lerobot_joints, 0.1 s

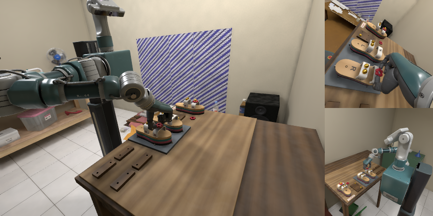R joints 98 76 -102 119 112 -54 -36, 427 -186 84, -2 2 -100, 33 94 1, 13, tips 17 26 107, 17 65 108, 6 44 67, -10 41 60, -21 40 54. Torso joints 634. Base. Camera 698 -644 390, -44 81 -39, 89 45 -9
{"j1.pos": 98.4, "j2.pos": 76.1, "j3.pos": -102.5, "j4.pos": 118.9, "j5.pos": 111.7, "j6.pos": -53.6, "j7.pos": -35.7, "grip.pos": 14, "thumb_x.pos": 17.1, "thumb_y.pos": 26.0, "thumb_z.pos": 106.7, "index_x.pos": 17.4, "index_y.pos": 65.1, "index_z.pos": 107.9, "middle_x.pos": 6.4, "middle_y.pos": 43.5, "middle_z.pos": 67.1, "ring_x.pos": -10.0, "ring_y.pos": 41.1, "ring_z.pos": 59.8, "little_x.pos": -21.5, "little_y.pos": 40.3, "little_z.pos": 54.2, "t1.pos": 633.9, "forward.pos": 0.0, "left.pos": 0.0, "turn_left.pos": 0.0}

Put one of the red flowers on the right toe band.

{"j1.pos": 98.2, "j2.pos": 76.1, "j3.pos": -102.6, "j4.pos": 119.0, "j5.pos": 111.4, "j6.pos": -53.2, "j7.pos": -35.8, "grip.pos": 10, "thumb_x.pos": 16.8, "thumb_y.pos": 27.6, "thumb_z.pos": 105.6, "index_x.pos": 17.6, "index_y.pos": 60.6, "index_z.pos": 106.3, "middle_x.pos": 6.4, "middle_y.pos": 43.5, "middle_z.pos": 67.0, "ring_x.pos": -10.1, "ring_y.pos": 41.3, "ring_z.pos": 59.6, "little_x.pos": -21.1, "little_y.pos": 40.3, "little_z.pos": 54.0, "t1.pos": 633.9, "forward.pos": -0.1, "left.pos": 0.0, "turn_left.pos": 0.0}
